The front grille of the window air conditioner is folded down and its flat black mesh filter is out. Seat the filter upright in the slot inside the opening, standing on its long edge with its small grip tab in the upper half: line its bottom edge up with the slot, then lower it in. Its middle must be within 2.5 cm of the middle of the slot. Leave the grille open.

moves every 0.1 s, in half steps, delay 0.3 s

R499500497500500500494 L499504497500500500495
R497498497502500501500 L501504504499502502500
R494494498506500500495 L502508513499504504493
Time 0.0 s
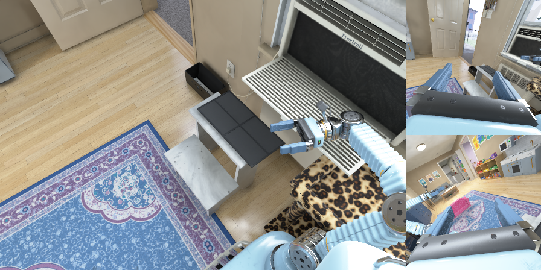C559 R548696360401507485488530595094e611668291 L440688268501507600600498499094e507677172

R492488498511498499500 L506514527500508506500
R490482499515498498494 L511520539499512510495
R488476498521496498500 L518526556500518515500
R484470497528496496495 L525534573498522518495
R480464496535496496500 L532542585500526521500
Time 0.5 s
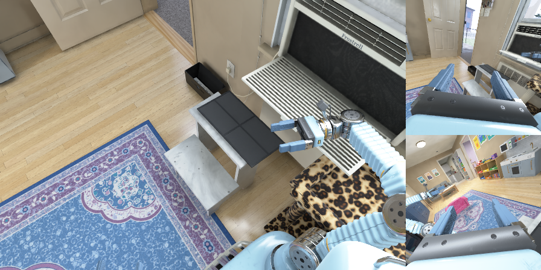C559 R547693360401508485487524596077e611668290 L441690273506508600600503494080e503676173

R480462496537496497494 L537548589503528524495
R481464494539496497500 L541550590505528523500
R479466493541496496495 L545552590507528523495
R480468492541496496500 L548554586509528524500
R480472490539496496494 L550556583512526523495
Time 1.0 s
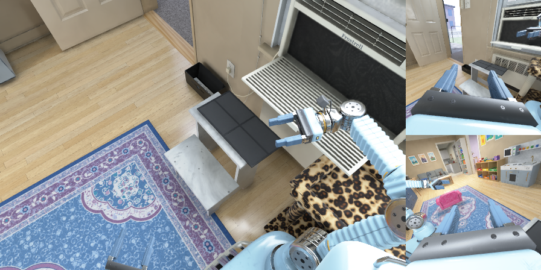C559 R543685360402515485484496599066e612668289 L449700294526510596594521473070e485670181

R483474488539496496500 L553558579512526523500
R481476488539496496494 L555560578514526523496
R481478488540498498500 L556560574516524522500
R481480486540498498495 L557562572516524522495
R484482484539498496500 L561562567518522522500
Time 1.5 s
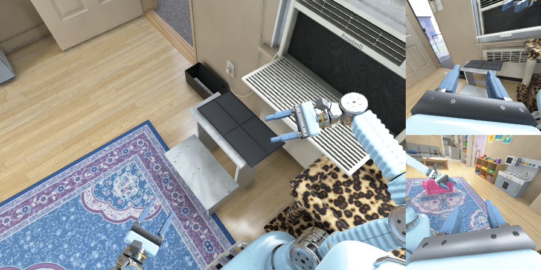C559 R538677358404524488480464591049e614669286 L463713315545509589579542455056e468666204

R484484484540498494494 L561564565518522522495
R483486482539498496500 L562564562521520521500
R483488482539498496496 L565566560523520522496
R483490482539498496500 L567568559522518524500
R483492480542498494500 L568568557522518524500
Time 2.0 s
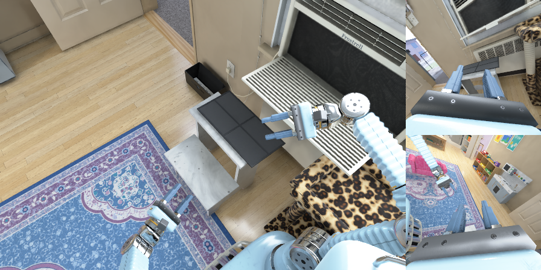C559 R534673355405530496477436573038e616670282 L478729333561506579560563450046e457668232

R483494480542498494500 L569568555524516524500
R484494478540498494500 L569570553524516524500
R484496478540498494500 L570570551524514524500
R484496476540498494500 L571572547526514525500
R484498476540498494500 L572572546526512525500
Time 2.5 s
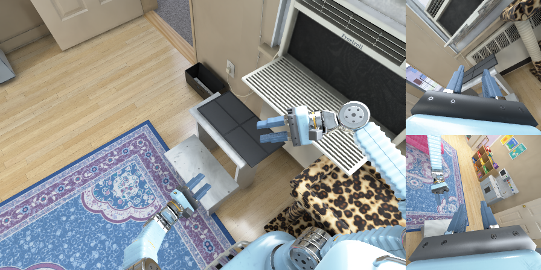C559 R530671351406534506473416546034e619671277 L495746348571505570538582456042e455679259

R484500476540498494500 L572572544525510527500e539552588
R486500477540498494500 L572572544525510527500e548552582
R486500477540498494500 L573572542527510527500e551556577
R486502479535498494500 L568570538526508525500e550556568
R488502479529498494500 L565564533524506524500
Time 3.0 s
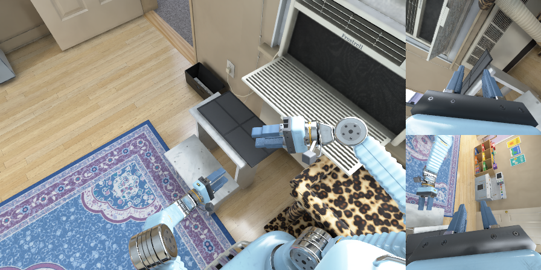C559 R527670346408535516467407514034e622674272 L513763360577506563514595473042e460692280

R491502482522498496500 L550552526519504519500
R493502487515498498500 L536536518512502514500
R495502490511500499500 L524524512507500511500
R497502491509500499500 L520518508506500508500
R496502492507500498500 L511516506505500506500
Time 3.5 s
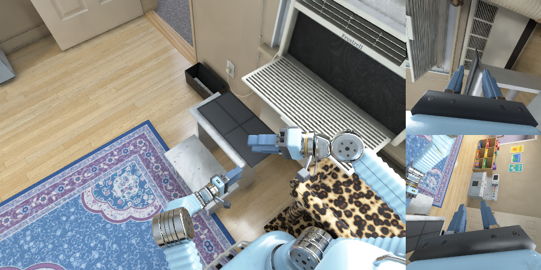C559 R524671342409534523464407492034e624676269 L528778368580509560496599491042e469704293

hold
L500502500502500501500
hold
hold
hold
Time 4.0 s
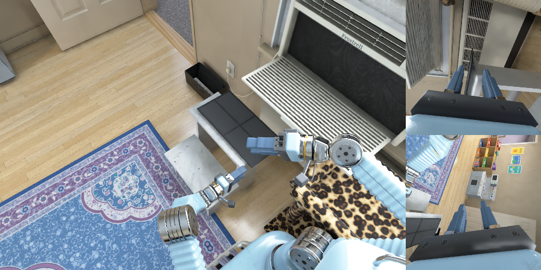C559 R524671341409533524463408488034e624676268 L531780369579510560492599494042e471705295

hold
R499500496 L499502496
R498500493
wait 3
L513502511500500500497
L531502522500500500495
L546502533
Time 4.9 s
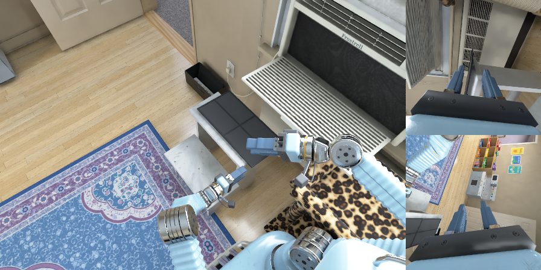C559 R524671341409533524463408488034e624677268 L531781369579510560492599494042e471705295

L551502537
L549504536
L542502532500500500495
L529502522
L517500512
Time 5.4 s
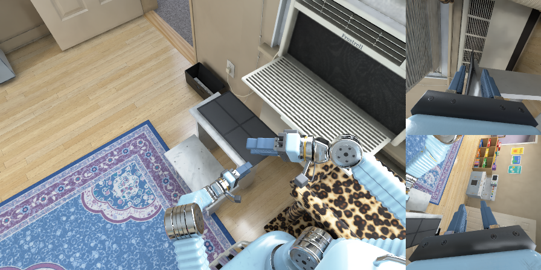C559 R524671341409533524463408488034e624677268 L540781376579510560492599494037e477709298

L509502505
L502500501
hold
L499500497500500500474
hold
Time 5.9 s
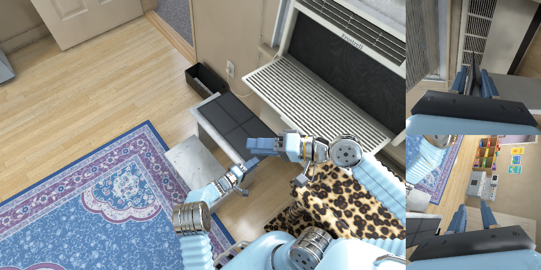C559 R524671341409533524463408488034e624677268 L546781381579510560492599494032e480711300

hold
hold
hold
hold
L494482494
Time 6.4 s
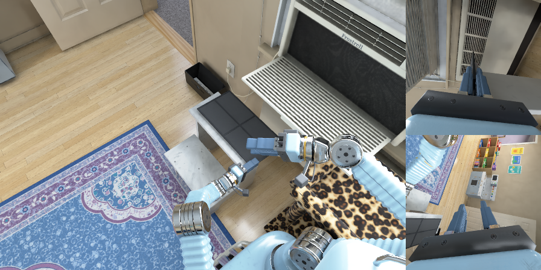C559 R524671341409533524463408488034e624676268 L546781381579510560492599494010e480711300

L486462491500498500500e506470487
L471438491499496497500e499454477
L457428491496492492500
L437420495491488489500
L421416496488484486500
L415414496486484483500
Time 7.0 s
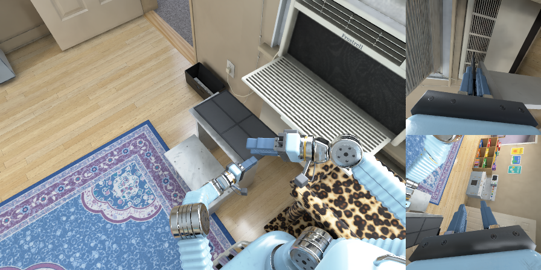C559 R524671341409533524463408488034e624677268 L540771379578510562494599491010e478702295

L415412496485482481500
R499500496504500499500 L418412495483482480500
R497500495507500498500 L418410493484482478500
R498502493509500499500 L421408492484482478500
R495502494509500499500 L423408493482482478500
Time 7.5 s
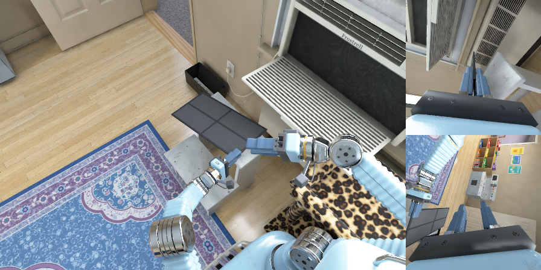C559 R524671341409533525463408487034e624677268 L520750379569509572511597477010e468688280

R498500493509500499500 L428404490482482478500
R496500492509500499500 L430404489481482475500
R495502490513500498500 L435400486481482475500
R492504485520500496500 L440398485479482473500
R491506481526498496500 L447398483479484473500
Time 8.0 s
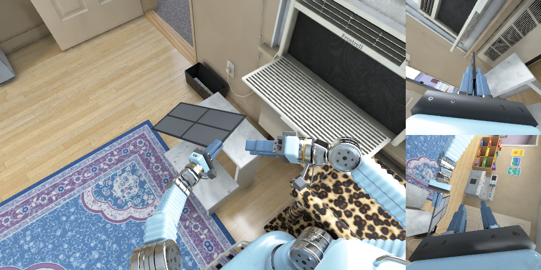C559 R523671340409533527462410480034e625677267 L502726377559509580535587465010e463676262

R490506478529498494500 L453400481477484472500
R489508476531498495500 L460400481477484474500
R487506475532500493500 L467400479475484471500
R489508476532500493500 L474402477475486471500
R489508476532498493500 L481402475475486471500
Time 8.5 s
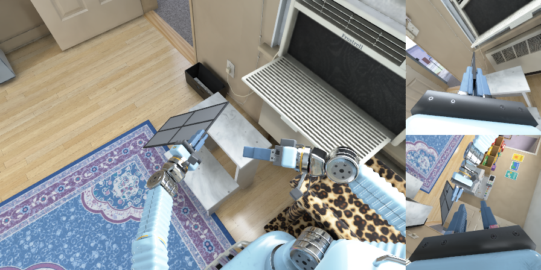C559 R521672336410529532459418461034e627680264 L489701373549514586559567455010e463669245

R489510474531498495500 L489406474475488473500
R489510474531498495500 L498406472475488471500
R489510474531498495500 L503408470474490471500
R489510476529498494500 L510410469473490473500
R490510478527498494500 L517414467472490475500
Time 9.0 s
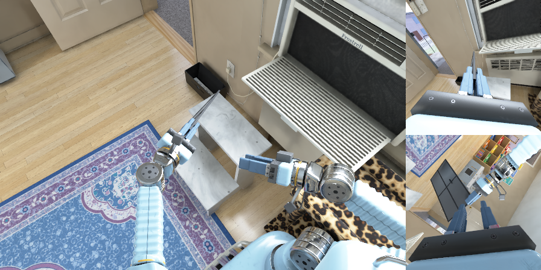C559 R518675330411524539456433440034e629683260 L485677367544523587577540451010e468665235

R492508479523500495500 L525414466472490475500
R495506484516500497500 L532414466470490474500
R495504488511500497500 L536416465470492474500
R497502491509498499500 L542422465472492475500
R495502490507498498500 L542430467474494477500
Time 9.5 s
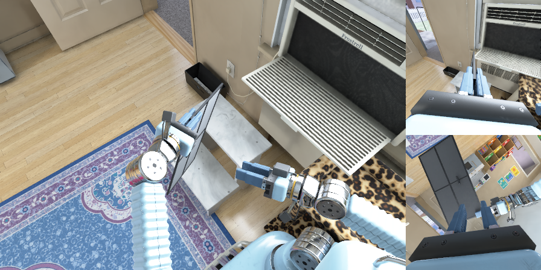C559 R516677326412520543454449427034e630685257 L490655359543535583587509451010e474663234

R497504491507500498500 L538446472478496483500
R496504492507500498500 L527462479485496487500
R498502493 L514480488
L504494493497500497500
hold
